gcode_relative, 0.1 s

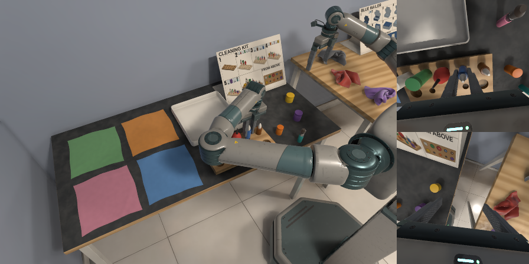R 612 -340 998, 0 0 -100, 0 -100 0, 128. L 534 206 866, 0 0 -100, -16 -99 0, 27. Base. Camera -34 849 1810, 56 -35 -75, -56 -83 -4

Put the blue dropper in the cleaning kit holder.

T2 G91 G1 X0.0 Y-0.1 Z-2.7 A0.0 B0.0 C0.0 S23.1
